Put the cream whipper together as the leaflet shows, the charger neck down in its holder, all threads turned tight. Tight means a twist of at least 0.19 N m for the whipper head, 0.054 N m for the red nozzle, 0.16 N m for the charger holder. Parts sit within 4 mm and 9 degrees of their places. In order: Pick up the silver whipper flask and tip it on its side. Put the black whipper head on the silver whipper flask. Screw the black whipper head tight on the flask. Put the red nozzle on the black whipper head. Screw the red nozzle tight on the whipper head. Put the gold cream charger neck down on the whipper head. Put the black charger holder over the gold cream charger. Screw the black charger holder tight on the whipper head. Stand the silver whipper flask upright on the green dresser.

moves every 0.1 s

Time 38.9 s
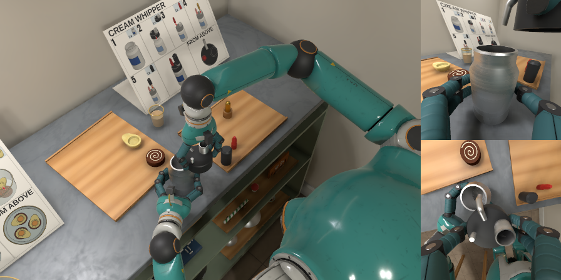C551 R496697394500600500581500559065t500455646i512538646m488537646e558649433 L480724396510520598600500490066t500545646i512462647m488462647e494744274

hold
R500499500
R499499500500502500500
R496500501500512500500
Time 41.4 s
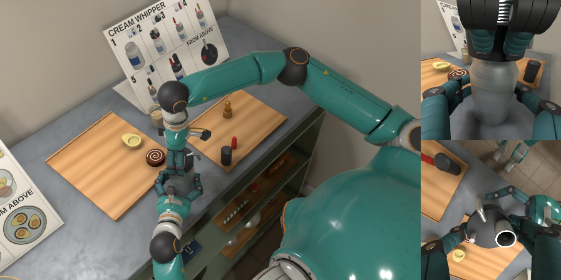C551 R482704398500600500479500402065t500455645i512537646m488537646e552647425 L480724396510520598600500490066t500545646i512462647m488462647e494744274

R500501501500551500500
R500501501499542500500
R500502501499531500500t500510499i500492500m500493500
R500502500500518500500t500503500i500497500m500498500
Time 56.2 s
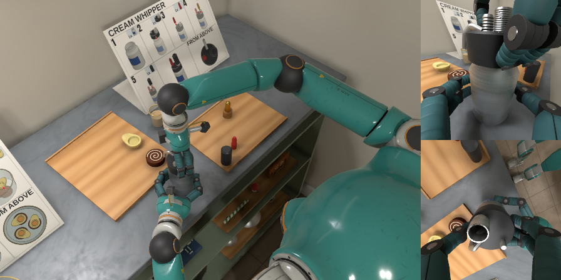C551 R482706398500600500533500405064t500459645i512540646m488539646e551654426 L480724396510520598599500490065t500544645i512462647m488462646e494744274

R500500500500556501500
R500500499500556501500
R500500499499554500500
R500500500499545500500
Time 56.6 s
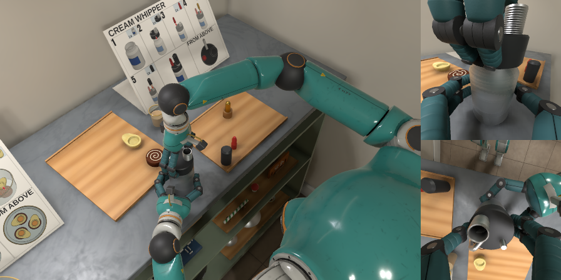C551 R482706398500600500443500418064t500460645i512540646m488539646e551653426 L480724396510520598599500490065t500544645i512462647m488462646e494744274

R500500500500533500500t500520496i500485498m500485498
R500500499500518500500t500506500i500495500m500495500
Rt500499500i500501500m500501500
Rt500498500i500502500m500502500
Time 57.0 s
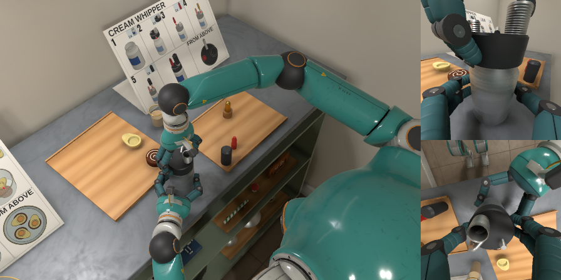C551 R482706398500600500421500439066t500458645i512541647m488540647e551652426 L480724396510520598600500490065t500544645i512462647m488462646e494744274

R500500500t500497500i500503500m500503500
Rt500496500i500504500m500504500
Rt500493500i500506500m500507500
Rt500495500
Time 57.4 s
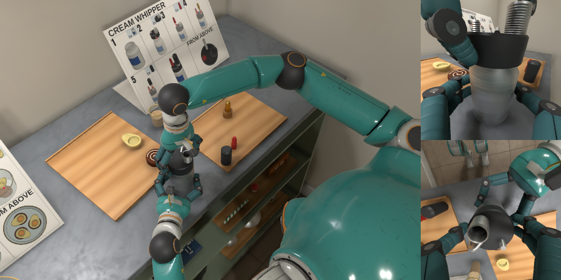C551 R482706398500600500421500439078t500452645i512546647m488546647e551652426 L480724396510520598600500490065t500544645i512462647m488462646e494744274

hold
R500499500
R500492500500498500500
R500484500500496500500
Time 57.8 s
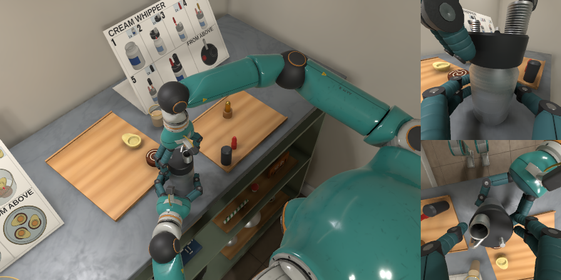C551 R483704398500600500422500437081t500450645i512548647m488548646e551651426 L480724396510520598600500490065t500544645i512462647m488462646e494744274

R499481500500490500500
R500482500500483500500
R500487500500476500500
R500494500500471500500
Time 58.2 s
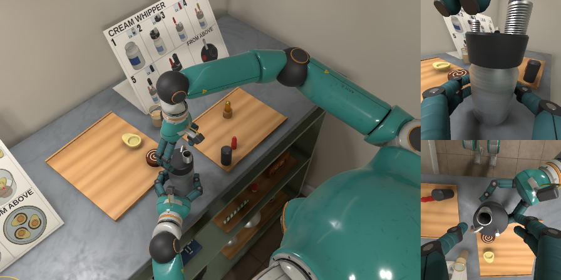C551 R482697398500600500443499418081t500450645i512548647m488549646e552648425 L480724396510520598600500490065t500544645i512462647m488462646e494744274

R500498500501460500500
R500500500501450500500
R499501500501446499500
R499500500500445499500
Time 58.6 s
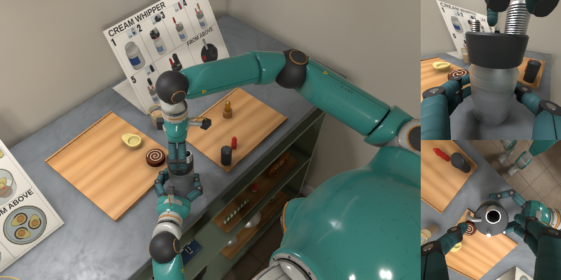C551 R482697398500600500513500401081t500450645i512548647m488549646e551649424 L480724396510520598600500490065t500544645i512462647m488462646e494744274

R500500500500444500500
R500500500500444500500
R500500500501444500500
R500501500501444500500
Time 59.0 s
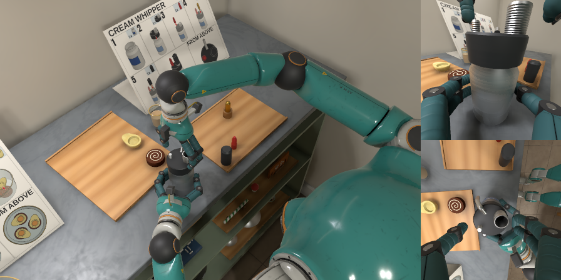C551 R482697398500600500583500444081t500450645i512548647m488549646e551651425 L480724396510520598600500490065t500544645i512462647m488462646e494744274

R500501500500444500500
R500500500500444500500
R500500500501445500500
R500500500501444500500
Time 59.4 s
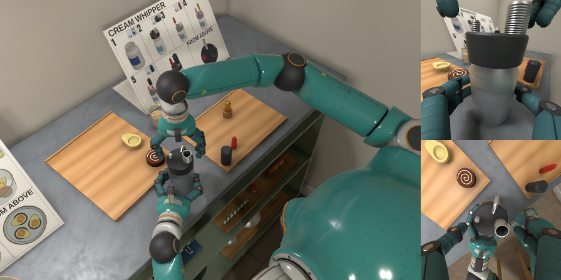C551 R483697398500600500597500523081t500450645i512548647m488549646e551652425 L480724396510520598600500490065t500544645i512462647m488462646e494744274

R500500500500444500500
R500500500500444500500
R499500500500445500500
R499500500501444499500
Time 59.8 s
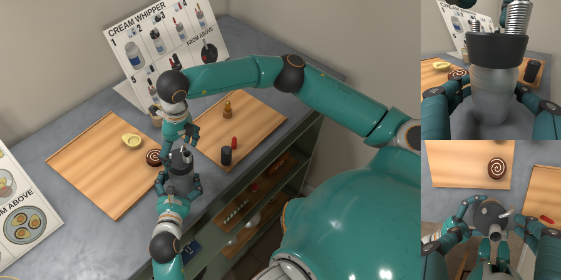C551 R482697398500600500547500588081t500450645i512548647m488549646e550653425 L480724396510520598600500490065t500544645i512462647m488462646e494744274

R500500500501444500500
R500500500500445500500
R499500501500449500500
R499501500500454500500
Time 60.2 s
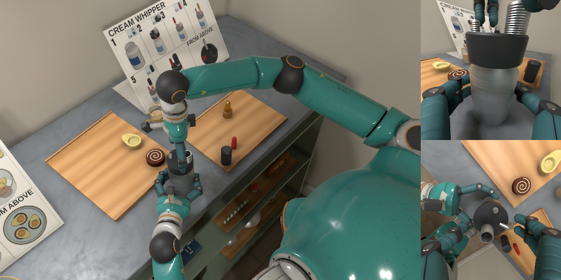C551 R482697398500600500471500596081t500450645i512548647m488549646e550654425 L480724396510520598600500490065t500544645i512462647m488462646e494744274

R500508500500464500500
R500516500500475500500
R500521501500485500500
R500521500500492500500t500505500i500496500m500496500
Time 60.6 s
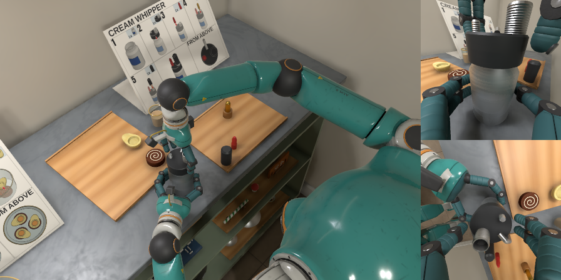C551 R482704398500600500440500580081t500450645i512548647m488549646e550658426 L480724396510520598600500490065t500544645i512462647m488462646e494744274

R499514500t500513500i500488500m500488500
R499505500i500488500m500488500
Rt500505500i500496500m500496500
Rt500513498i500492499m500493499
Rt500524496i500484498m500485498
Rt500527494i500481497m500482497
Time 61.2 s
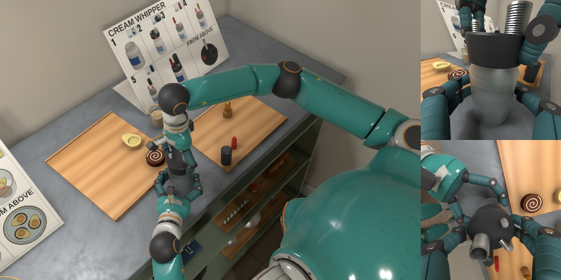C551 R482706398500600500439500580064t500459645i512540646m488540646e550660427 L480724396510520598600500490065t500544645i512462647m488462646e494744274

R500500501501502500500t500529493i500478496m500479496
R500500501500512500500i500477496
R500500501500526500500
R500500501500541500500
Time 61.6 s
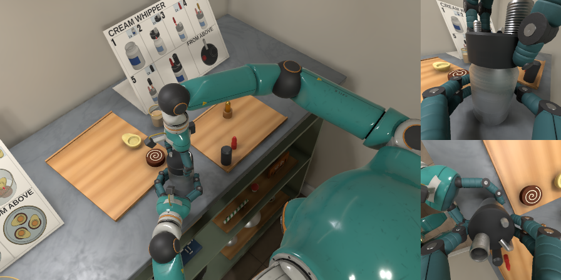C551 R482706398500600500455500589064t500459645i512540646m488539646e550660427 L480724396510520598600500490065t500544645i512462647m488462646e494744275

R500500501500553500500
R500500501500558500500
R500500501500559500500e500502500
R500500501500560500500
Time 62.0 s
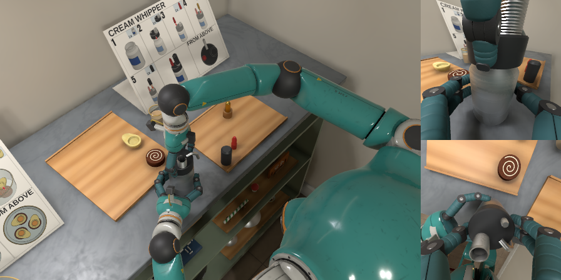C551 R482706398500600500545500589064t500459645i512540646m488539646e550660427 L480724396510520598600500490065t500544645i512462647m488462646e494744275

R501500501499559500500
R501500501499559500500
R501500501500560500500
R500501500500560500500
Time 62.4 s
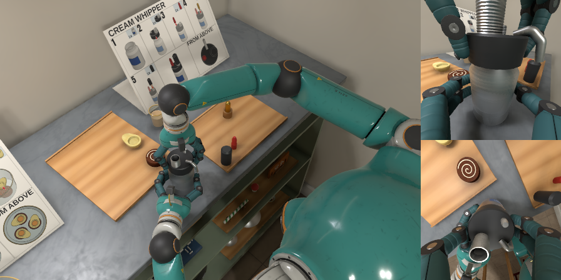C551 R482707398500600500595500532064t500459645i512540646m488539646e550659427 L480724396510520598600500490065t500544645i512462647m488462646e494744275

R501501500500559500500
R501500500499559500500
R501500500499559500500
R501501500500552500500
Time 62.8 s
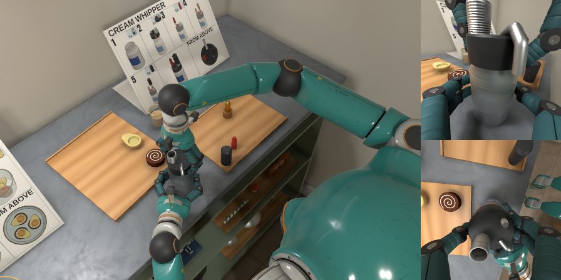C551 R482707398500600500579500439064t500459645i512540646m488539646e550659427 L480724396510520598599500490065t500544645i512462647m488462646e494744274

R501500500500545500500
R501500500500537500500
R500500500500531500500
R500500500500524500500
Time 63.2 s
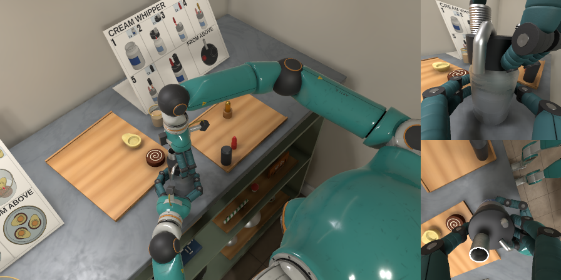C551 R482707398500600500539500408064t500459645i512540646m488539646e550658426 L480724396510520598599500490065t500544645i512462647m488462646e494744274

R500500499500519500500
R500500500500511500500
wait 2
Rt500523496i500482498m500483498
Rt500509499i500493499m500494499
Rt500499500i500501500m500501500
Rt500498500i500502500m500502500
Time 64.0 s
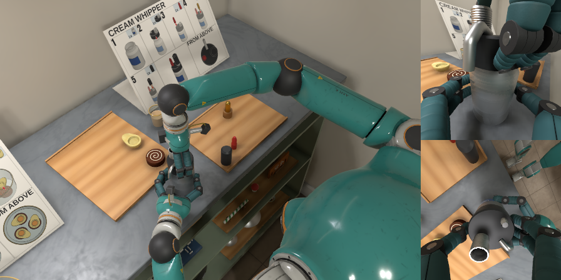C551 R482707398500600500527500404065t500458645i512540647m488540646e550658426 L480724396510520598599500489065t500544645i512462647m488462646e493744274

Rt500497500i500503500m500503500
Rt500497500i500504500m500504500
Rt500493500i500506500m500507500
Rt500495500
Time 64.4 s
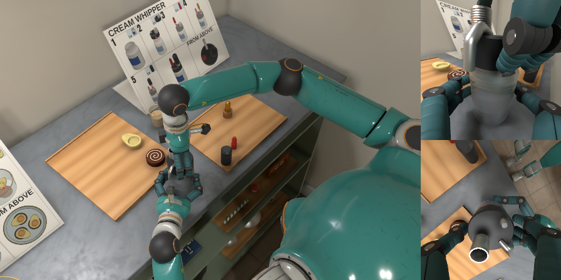C551 R482707398500600500526500404077t500452645i512546647m488546646e550657426 L480724396510520598599500490065t500544645i512462647m488462646e494744274

hold
Ri500502500
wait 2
R500498499
R500488499
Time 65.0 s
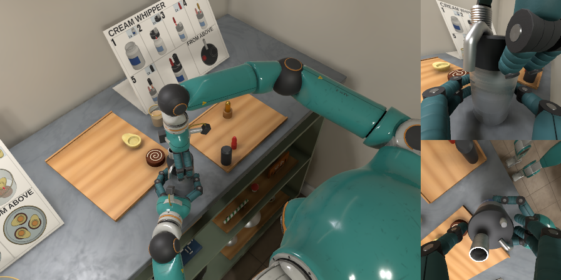C551 R482706398500600500526500404081t500450645i512548647m488548646e550657426 L480724396510520598600500490065t500544645i512462647m488462646e494744274

R501476500t500504500i500497500m500496500
R504466503500493500500t500512500i500488500m500488500
R508462507500484500500t500512500i500488500m500487500
R516473514500469500500t500509500i500488500m500488500
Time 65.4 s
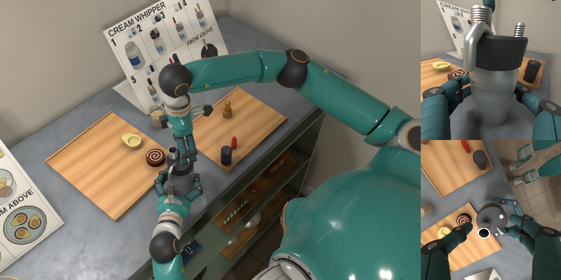C551 R485691400500600500542500409060t500461645i512538647m488538646e552650426 L480724396510520598600500490065t500544645i512462647m488462646e494744275

R523490520500454500500t500511500i500488500m500488500e522491524
R528501524500447499500t500511500i500488500m500488500
R528501524500445499500t500512500i500488500m500488500e525499526
R527502523500445500500t500512500i500488500m500488500e528498525
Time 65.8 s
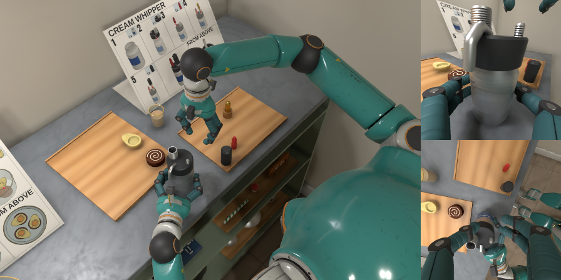C551 R497691410500600500594500467034t500474645i512525647m488524646e562649437 L480724396510520598600500490065t500544645i512462647m488462646e494744274

R526504522500445500500t500502500i500498500m500499500e527502523
R526508521501446499500t500506498i500495499m500496499
R524511520501445499500t500502500i500499500m500499500
R523515519500445500500t500506499i500495499m500495499
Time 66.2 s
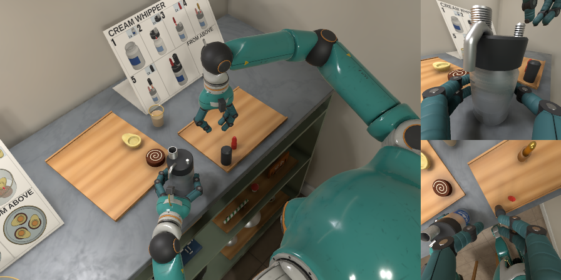C551 R508695419500600500589500546024t500479645i512520646m488520646e573651447 L480724396510520598600500490065t500544645i512462647m488462646e494744274

R522518519500445500500t500508498i500493498m500493499
R520522518500445499500t500499500i500499500m500501500
R519524516500445499500t500503500i500497500m500498500
R518525515501447500500t500498502i500502501m500501501
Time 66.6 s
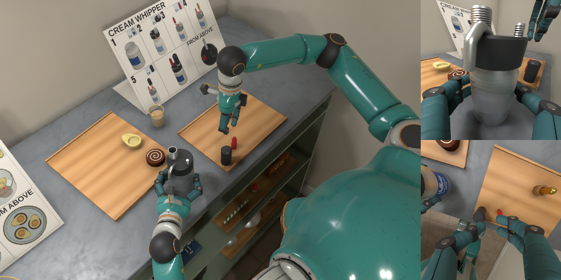C551 R516703426500600500536500593018t500482644i512517646m488518646e583660454 L480724396510520598600500490065t500544645i512462647m488462646e494744274

R516524514501451500500t500502500i500499500m500498500
R512520511500461500500t500498501i500501501m500500501
R508514508500473500500
R505507504500486500500
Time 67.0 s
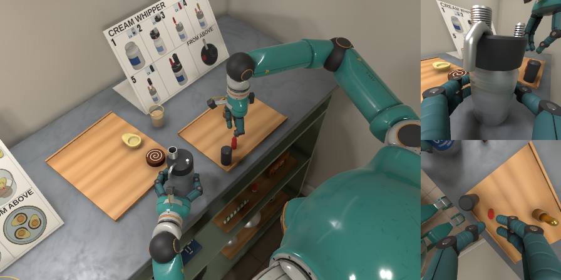C551 R522712431500600500476500597018t500482645i512517647m488517647e590666458 L480724396510520598600500490065t500544645i512462647m488462646e494744274

R502502501500495499500
R500500500
R499500500500500500500
hold
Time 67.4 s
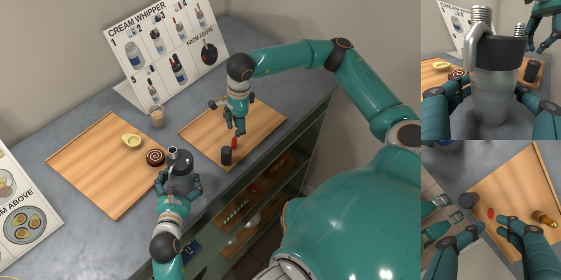C551 R522712431500600500474500596019t500482645i512517647m488517647e590666458 L480724396510520598600500490065t500544645i512462647m488462646e494744274

R500507499
R500516498
R500523498
R500525499t500503500i500496500m500496500
